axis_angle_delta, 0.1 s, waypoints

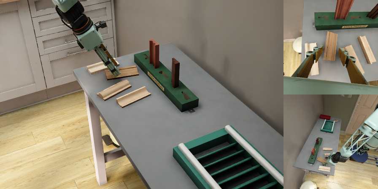R 783 574 50, 45 -10 -89, -22 -98 0, 73. Camera 268 -766 968, 35 72 -60, 89 -45 -2

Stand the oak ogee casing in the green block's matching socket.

position: 0.0 -0.1 -1.5; rotation: -0.05 -0.95 0.32 0.6
